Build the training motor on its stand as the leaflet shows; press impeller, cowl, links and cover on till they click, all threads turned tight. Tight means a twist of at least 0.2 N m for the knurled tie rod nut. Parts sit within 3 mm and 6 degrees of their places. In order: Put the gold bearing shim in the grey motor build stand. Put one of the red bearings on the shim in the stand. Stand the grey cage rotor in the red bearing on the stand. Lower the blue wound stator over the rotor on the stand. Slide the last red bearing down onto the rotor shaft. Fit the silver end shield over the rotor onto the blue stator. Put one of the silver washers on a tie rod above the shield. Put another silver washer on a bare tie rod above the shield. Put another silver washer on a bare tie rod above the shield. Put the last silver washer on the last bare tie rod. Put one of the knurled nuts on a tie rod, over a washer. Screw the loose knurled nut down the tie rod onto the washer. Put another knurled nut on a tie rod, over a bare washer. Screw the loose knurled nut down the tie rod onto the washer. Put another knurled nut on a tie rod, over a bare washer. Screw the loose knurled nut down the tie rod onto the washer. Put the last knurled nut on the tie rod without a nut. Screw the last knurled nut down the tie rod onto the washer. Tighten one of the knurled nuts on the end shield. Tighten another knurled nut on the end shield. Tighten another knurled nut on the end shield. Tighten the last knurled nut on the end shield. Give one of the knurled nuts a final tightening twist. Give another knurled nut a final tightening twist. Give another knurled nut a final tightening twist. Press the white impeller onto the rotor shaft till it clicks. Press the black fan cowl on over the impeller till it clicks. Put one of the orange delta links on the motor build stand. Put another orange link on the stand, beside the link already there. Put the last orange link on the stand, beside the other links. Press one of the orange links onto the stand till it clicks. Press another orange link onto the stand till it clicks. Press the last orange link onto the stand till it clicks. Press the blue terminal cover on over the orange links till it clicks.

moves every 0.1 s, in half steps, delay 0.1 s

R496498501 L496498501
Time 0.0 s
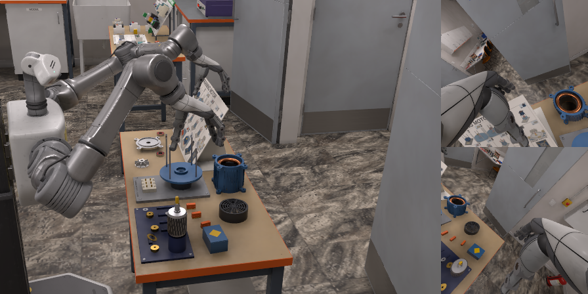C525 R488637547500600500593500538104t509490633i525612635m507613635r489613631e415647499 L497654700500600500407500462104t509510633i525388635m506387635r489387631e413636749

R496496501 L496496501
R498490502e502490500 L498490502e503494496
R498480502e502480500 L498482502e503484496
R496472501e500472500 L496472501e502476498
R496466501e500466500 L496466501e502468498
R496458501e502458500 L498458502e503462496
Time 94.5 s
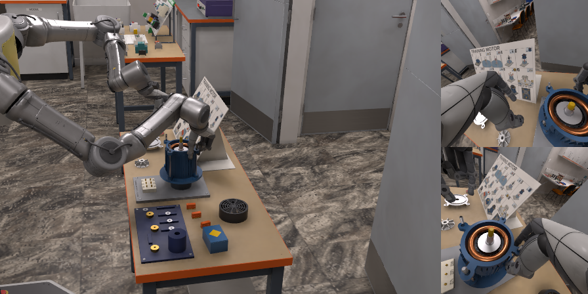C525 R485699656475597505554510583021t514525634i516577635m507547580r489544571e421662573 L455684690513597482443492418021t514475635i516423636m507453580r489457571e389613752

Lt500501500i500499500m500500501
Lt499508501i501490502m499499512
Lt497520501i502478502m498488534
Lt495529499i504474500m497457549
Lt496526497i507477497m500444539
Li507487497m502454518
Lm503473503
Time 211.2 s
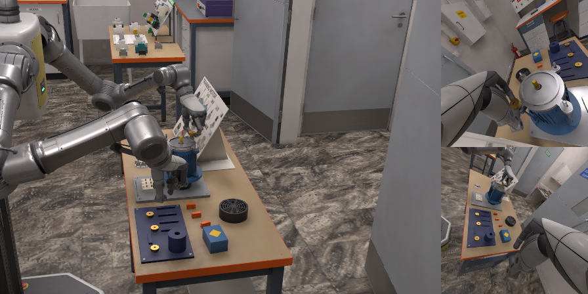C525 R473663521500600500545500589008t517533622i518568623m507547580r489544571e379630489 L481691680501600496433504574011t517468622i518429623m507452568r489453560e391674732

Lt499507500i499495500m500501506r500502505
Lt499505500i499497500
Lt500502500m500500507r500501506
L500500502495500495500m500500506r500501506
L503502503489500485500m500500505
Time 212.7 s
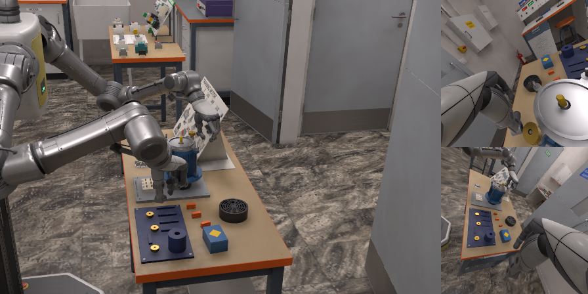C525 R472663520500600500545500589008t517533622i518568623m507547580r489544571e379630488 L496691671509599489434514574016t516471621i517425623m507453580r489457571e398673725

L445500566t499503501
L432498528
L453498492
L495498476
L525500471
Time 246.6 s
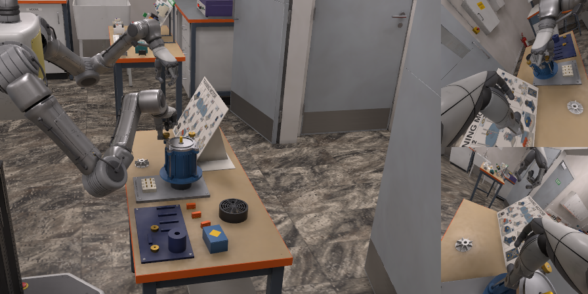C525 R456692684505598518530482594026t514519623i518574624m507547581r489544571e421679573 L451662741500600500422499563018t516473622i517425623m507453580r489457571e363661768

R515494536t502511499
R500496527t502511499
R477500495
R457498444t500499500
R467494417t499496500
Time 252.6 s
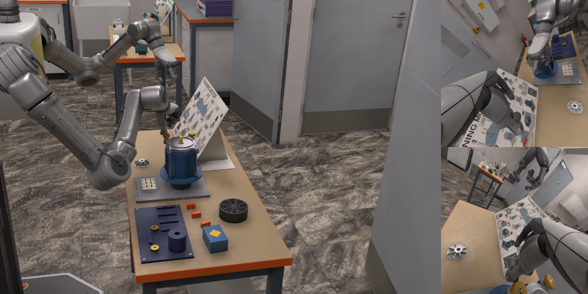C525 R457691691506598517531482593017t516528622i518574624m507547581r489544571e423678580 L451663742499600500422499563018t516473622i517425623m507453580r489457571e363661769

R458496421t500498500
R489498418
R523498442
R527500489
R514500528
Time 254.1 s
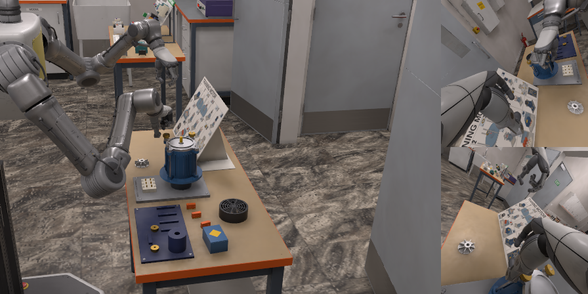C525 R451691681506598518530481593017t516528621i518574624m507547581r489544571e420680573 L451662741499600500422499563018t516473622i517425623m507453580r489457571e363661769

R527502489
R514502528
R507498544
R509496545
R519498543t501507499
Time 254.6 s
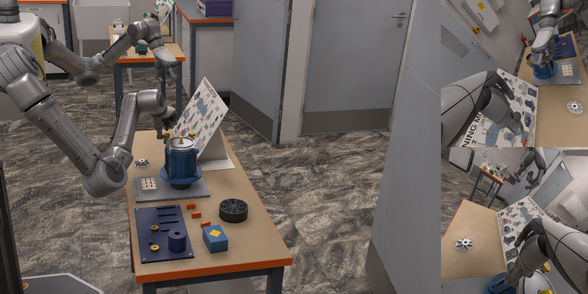C525 R455691683506598518530481593023t515522623i518574624m507547581r489544571e422679571 L450662741500600500422499563018t516473622i517425623m507453580r489457571e363661769

R521500537t501506499
R506500528t501507499
R483500513t501504500
R461496465t500501500
R458494421t500498500
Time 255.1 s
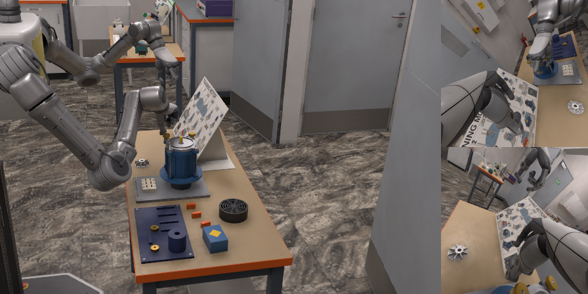C525 R455691690506598518530481593015t516529622i518574624m507547581r489544571e423678580 L451663741499600500422499563018t516473622i517425623m507453580r489457571e363661769

R489498418e482506433
R522500443
R527500489
R514500528
R505500544
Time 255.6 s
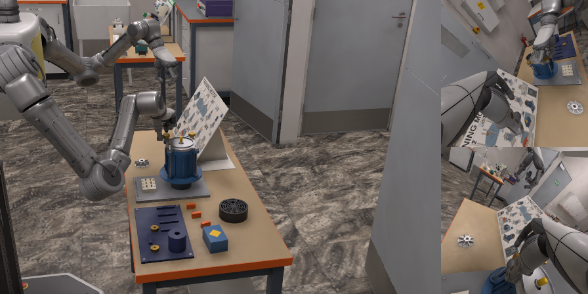C525 R455691678506598518530481594020t515525622i518574624m507547581r489544571e420679568 L451662741499600501422499563018t516473622i517425623m507453580r489457571e362661768

R509498545
R519498543t501506500
R521500537t501506500
R504498528t501507500
R483498511
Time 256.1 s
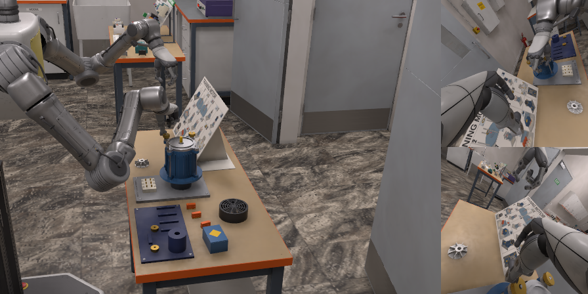C525 R457691690506598518531481593017t516528622i518574624m507547581r489544571e423678579 L450662742500600500422499563018t516473622i517425623m507453580r489457571e363661768

R462498465t500500501
R457496423t500498500
R487496417
R523498442
R527502489t500499500
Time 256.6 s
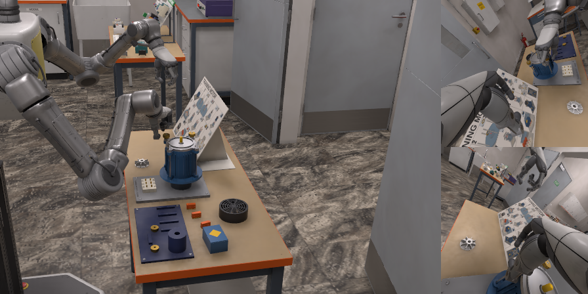C525 R453690678506598518530480593017t516527622i518574624m507547581r489544571e419680569 L450662741500600501422499563018t516473622i517425623m507453580r489457571e362661769

R514502530
R505498544
R509498545
R519498543t501506500
R521498537t501506499
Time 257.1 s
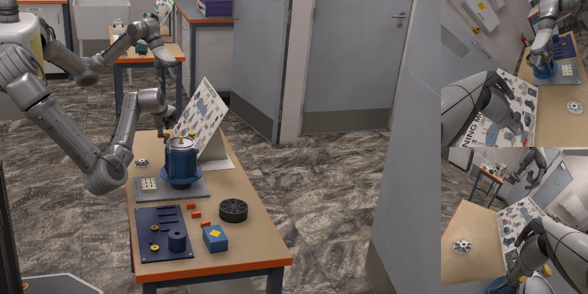C525 R456691686506598518530481593022t515523623i518574624m507547581r489544571e422678574 L450662741500600500422499563018t516473622i517425623m507453580r489457571e362661769

R506498528t501507499
R485500511t501505499
R462498465t500501500
R457496423t500498500
R487496417
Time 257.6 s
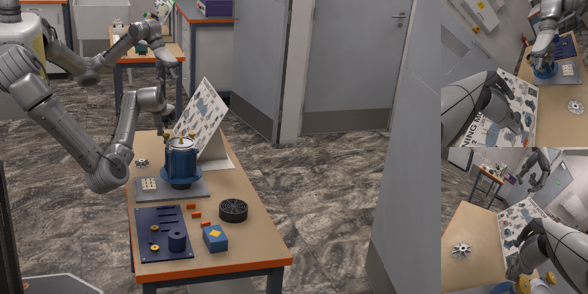C525 R453691686506598518530481593015t516529622i518574624m507547581r489544571e421679577 L451663742499600500422499563018t516473622i517425623m507453580r489457571e363661768

R521498441
R527500489
R514500530
R505500544
R509498545
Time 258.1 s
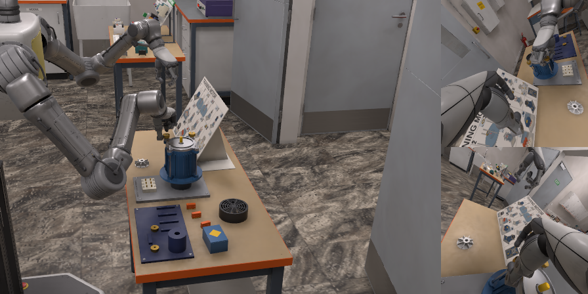C525 R455691680505598518530481594024t515521622i518574624m507547581r489544571e421679569 L451662741499600500422499563018t516473622i517425623m507453580r489457571e362661768

R519498543t501508500
R520500539t501507500
R506498530t502510500
R488498516t502512499
R466500468t501505499
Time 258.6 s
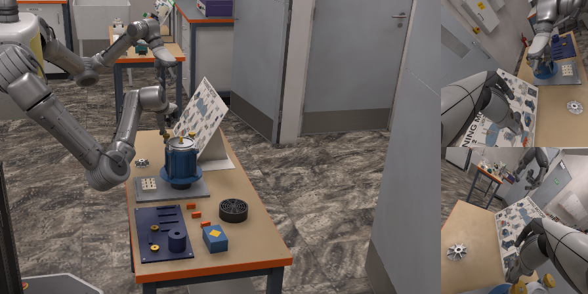C525 R456691691506598518531481593017t516528622i518574624m507547581r489544571e423678579 L451662741499600500422499563018t516473622i517425623m507453580r489457571e363661768

R459496424t500498500
R488496415
R522498435
R535500462t500498500
R531500480
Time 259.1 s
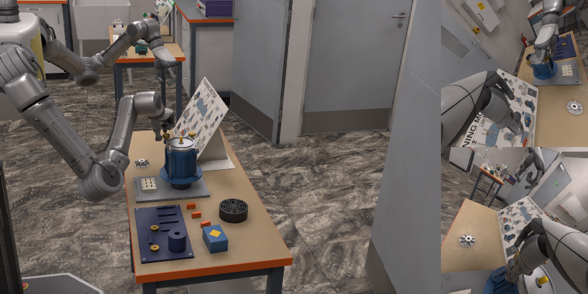C525 R455691675506598518530481593017t516528622i518574624m507547581r489544571e420679566 L450662741500600501422499563018t516473622i517425623m507453580r489457571e362661769

R517500489
hold
hold
hold
R498476498
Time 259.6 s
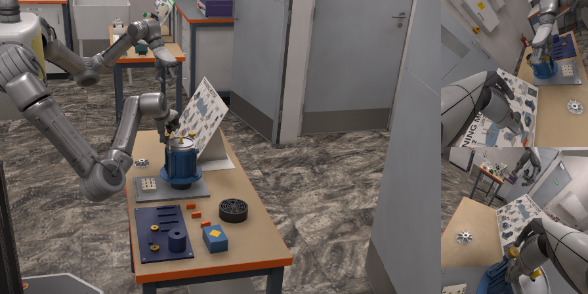C525 R458691674506598518530481594018t516527622i518574624m507547581r489544571e421677564 L451662741500600500422499563018t516473622i517425623m507453580r489457571e362661769

R499454496
R493450484500498500500t500501500i500499500
R486462470498494500500
R478488452498492502500e496494462
R472516439498490502500
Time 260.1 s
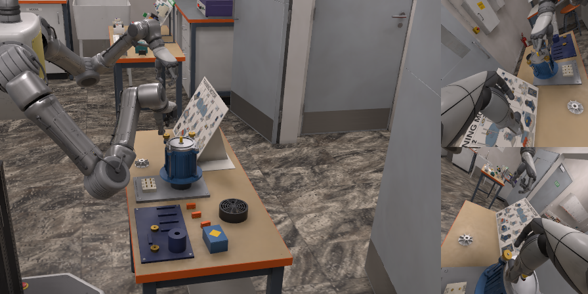C525 R456682670506598517527482594017t516527622i518574624m507547581r489544571e425674562 L451663741499600500422499563018t516473622i517425623m507453580r489457571e362661769

R465534425498486502500
R463542416496484501500
R462544412496484501500
R462544412495484503500
R466544411495484503500
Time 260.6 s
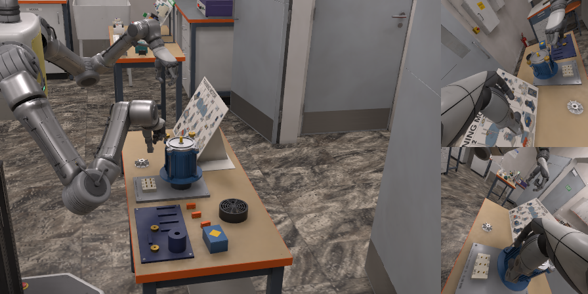C525 R447692649503599515515485598017t516527622i518574624m507547581r489544571e416673541 L451662741499600500422499563018t516473622i517425623m507453580r489457571e362661769

R477546409496484501500
R487548407496482501500
R500548406494482501500e474452429
R512546406494484501500
R522544409496484501500
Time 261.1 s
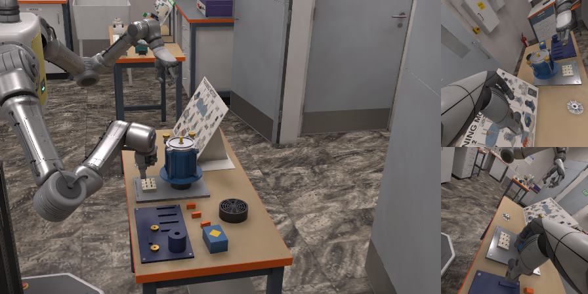C525 R443705624500599511499489599017t516527622i518574624m507547581r489544571e406663518 L451662741499600500422499563018t516473622i517425623m507453580r489457571e362661768

R527544412496484501500
R531544413494484501500
R531542413494484499500
R531542415496486499500
R525540430496488499500
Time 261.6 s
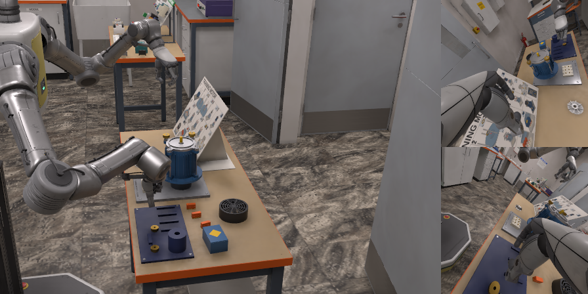C525 R452717600499600507485493599017t516527622i518574624m507547581r489544571e404650507 L451662741499600500422499563018t516473622i517425623m507453580r489457571e362661768

R520540445496490499500
R511542468
R503542486498498500500
R499526496498498500500
hold
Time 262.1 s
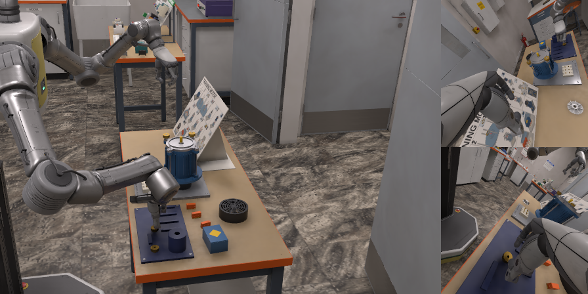C525 R456728590499600506479494598017t516527622i518574624m507547581r489544571e404650507 L451662741499600501422499563018t516473622i517425623m507453580r489457571e362661768

hold
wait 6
R498498502
hold
hold
hold
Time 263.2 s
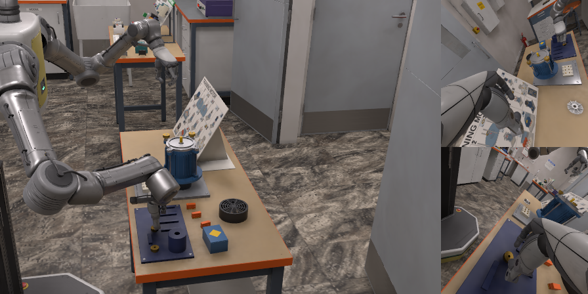C525 R455729590499600505479495598017t516527622i518574624m507547581r489544571e404651507 L451662741499600501422499563018t516473622i517425623m507453580r489457571e362661768

R500498502e490524510
Re469556520
Re454576531
Re452580543
Re454580553
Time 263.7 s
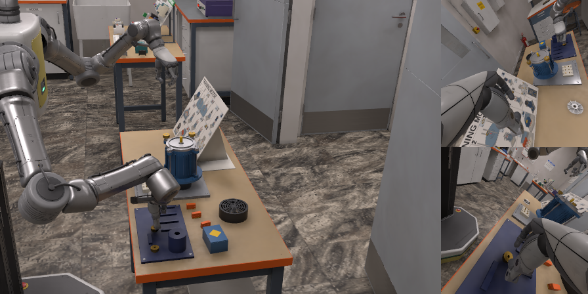C525 R456728590499600505479494598017t516527622i518574624m507547581r489544571e398660511 L451662741499600501422499563018t516473622i517425623m507453580r489457571e363661769

Re458580562
Re462578572
Re466574581
Re470568590
Re477560595
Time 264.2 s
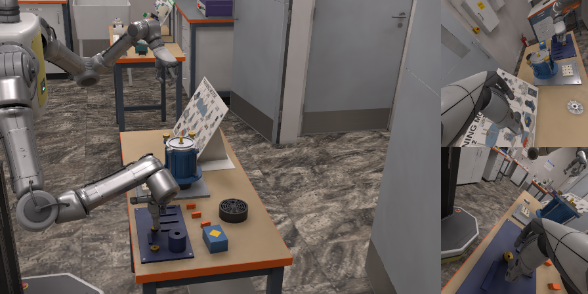C525 R456728590499600506479494598017t516527622i518574624m507547581r489544571e386681527 L451662741499600501422499563018t516473622i517425623m507453580r489457571e363661769

Re484550593
R498500500e495528562
hold
R500498500
hold
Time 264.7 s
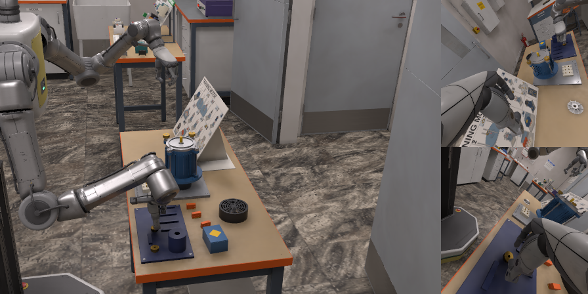C525 R455729590499600505479495598017t516527622i518574624m507547581r489544571e382691545 L451662741499600500422499563018t516473622i517425623m507453580r489457571e362661768

hold
hold
hold
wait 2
R498514500
R498530500
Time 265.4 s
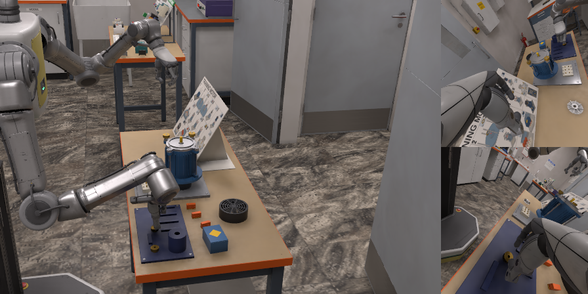C525 R456729590499600505478495598017t516527622i518574624m507547581r489544571e382691545 L451662741499600500422499563018t516473622i517425623m507453580r489457571e362661768

R498534500
R498530498
R500516498
R498504500
hold
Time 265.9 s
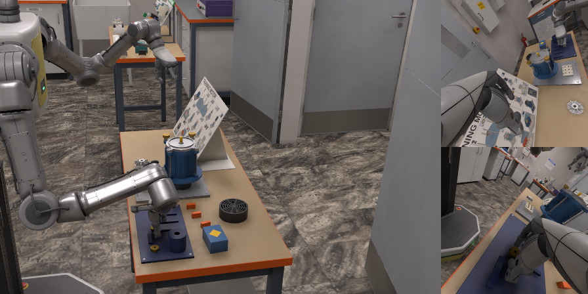C525 R456736590499600505479495598017t516527622i518574624m507547581r489544571e381692546 L451662741499600500422499563018t516473622i517425623m507453580r489457571e362661768

Rt500502500i500498500
Rt501505500i501495500
hold
Rt501505500i501495500
Rt500500501i500498500
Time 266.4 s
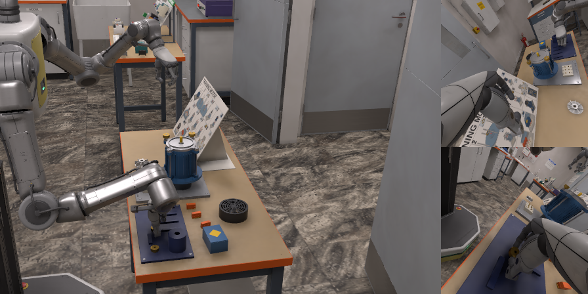C525 R456736590499600505479495598011t517531622i518570624m507547581r489544571e381692546 L451662741499600500422499563018t516473622i517425623m507453580r489457571e362661768

Rt500503499i500497499m500500499
Rt500506498i500494497m500500496r500500497
Rt501509497i501492496
Rt500508498m500500497r500500497
Rt500509498i501492497m500500497r500500497
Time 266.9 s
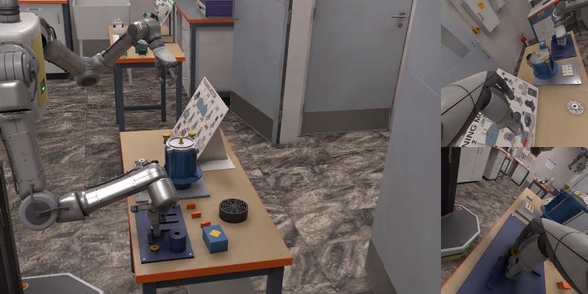C525 R456736590499600505479495598009t517533622i518568623m507547577r489544568e381692546 L451662741499600500422499563018t516473622i517425623m507453580r489457571e362661768

Rt500508498m500500497r500500497
Rt500508498m500500497r500501497
Rt500508497m500500497r500501497
R498496500t500508497m500500497r500501497
R498484500t500508498m500500497r500501497
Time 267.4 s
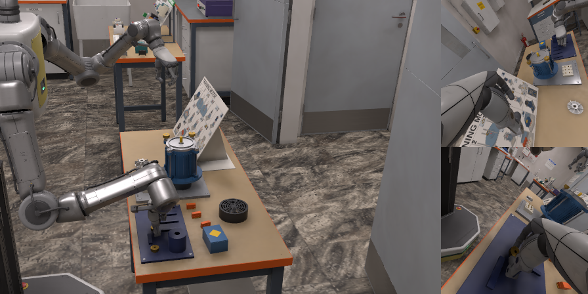C525 R456736590499600505479495598008t517533622i518568623m507547572r489545563e381692546 L451662741499600500422499563018t516473622i517425623m507453580r489457571e362661768

R500470500t500508498m500500497
R504458509500504500500t500508498m500501497r500501498
R511450523500506500500t500508498e521494498
R519446543500510500500t500508498e531492499
R526446559500514500500t500508498e538496514
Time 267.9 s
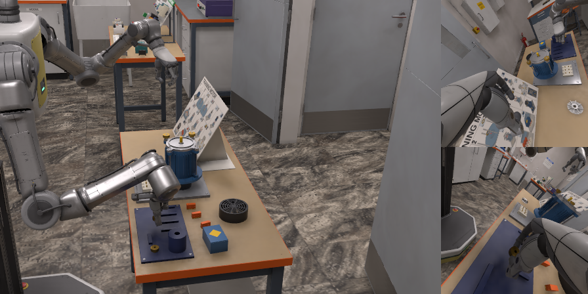C525 R457726594499600505482495598009t517533622i518568623m507548568r489546560e383691545 L451662741499600500422499563018t516473622i517425623m507453580r489457571e362661768

R532442570500516500500t500508498e543500536
R534440577500516500500t500508498e544502551
R534438579502518498500t500508497
R533438577502518498500t500508497
R533436575500518500500t500508497
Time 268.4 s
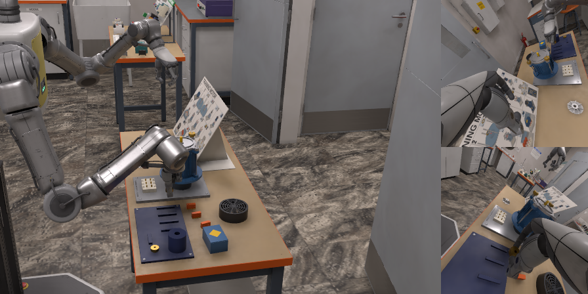C525 R467711614500600505497495600009t517533622i518568623m507548568r489546560e394690554 L451663741499600500422499563018t516473622i517425623m507453580r489457571e362661769

R535436575500518500500t500508498
R535438575500518498500t500508498e552488564
R535438575500518498500t500508498e549486568
R533436577500518498500t500508498e557474549
R533438577500518498500t500508498e561466532
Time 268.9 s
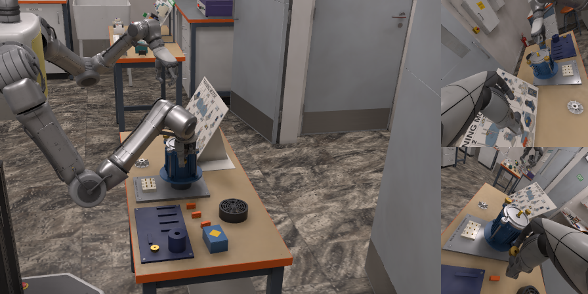C525 R477694635500600504514496599009t517533622i518568623m507548568r489546560e408688570 L451663741499600500422499563018t516473622i517425623m507453580r489457571e362661769

R532440570502516498500t500508498e558464533
R531444566502516498500t500508498e558460525
R527460557500514498500t499508498e546466522
R521482543500512500500t499508498e527480526
R511510527t499508497
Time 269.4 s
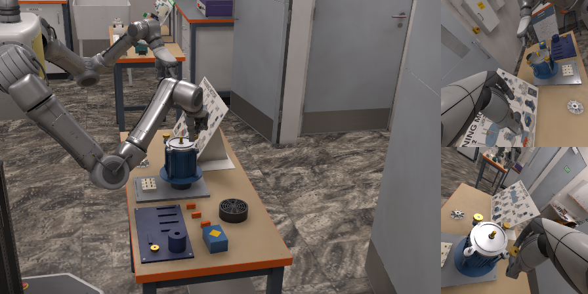C525 R485681653501600504528496596009t517533622i518568623m507548568r489546560e423678578 L451663741499600500422499563018t516473622i517425623m507453580r489457571e362661769

R502528509502502498500t499508497
R498522500t499508497
R499506496t499508498
Rt499508498
Rt499508498
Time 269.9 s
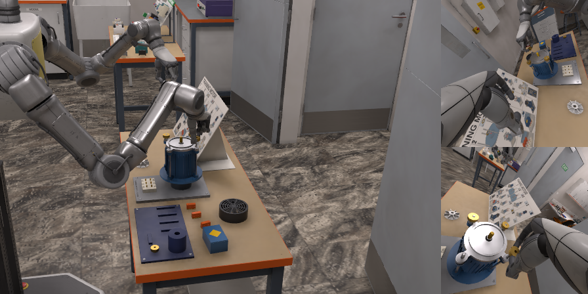C525 R486685655502600505530495595009t517533622i518568623m507548568r489546560e422678580 L451662741499600500422499563018t516473622i517425623m507453580r489457571e362661769

Rt499508498
Rt499508498 L498498498
R497498497t499508498
Rt499508497
Rt499508497
Rt499508497
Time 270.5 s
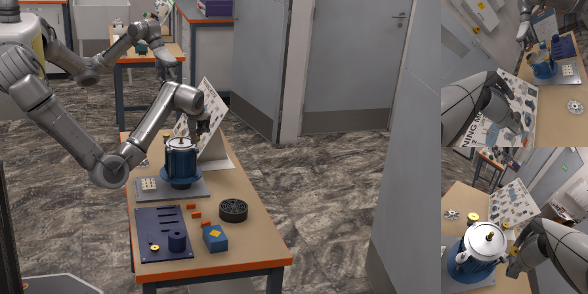C525 R486685655502600505530495595009t517533622i518568623m507548568r489546560e422679580 L451663741499600500422499563018t516473622i517425623m507453580r489457571e362661769

Rt499508498
Rt499508498
R499498496t499508498
Rt499508498
Rt499508498
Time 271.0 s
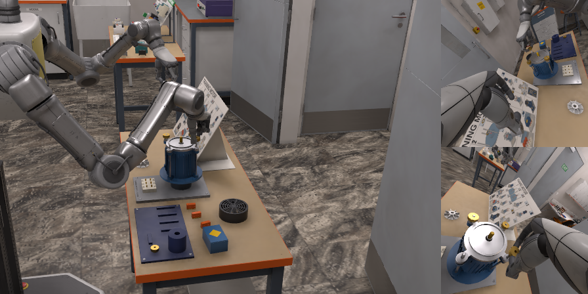C525 R486685655502600505530495595009t517533622i518568623m507548568r489546560e422679580 L451663741499600500422499563018t516473622i517425623m507453580r489457571e362661769

Rt499508498
Rt499508497
Rt499508497
R498500498t499508497
R498504500498500500500t499508498
